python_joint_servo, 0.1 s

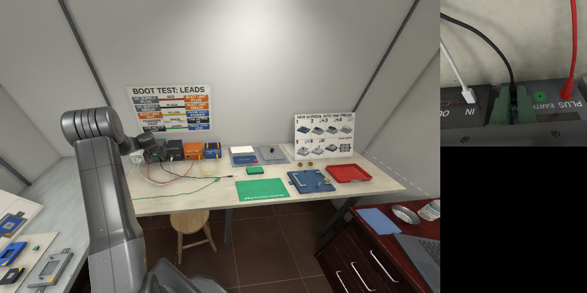R joints 36 55 68 -11 35 25, 568 -475 46, 24 -31 -92, 79 61 0, 9. Torso joints 460. Base. Camera -122 -76 666, 42 -68 -60, -85 -53 0
arm.servo_j([0.623, 0.954, 1.193, -0.199, 0.612, 0.430])
arm.gripper.move(0.009)
torso.move(0.460)
base.move(0.000, 0.000, 0.000)

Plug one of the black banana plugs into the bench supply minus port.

arm.servo_j([0.624, 0.953, 1.191, -0.197, 0.615, 0.426])
arm.gripper.move(0.023)
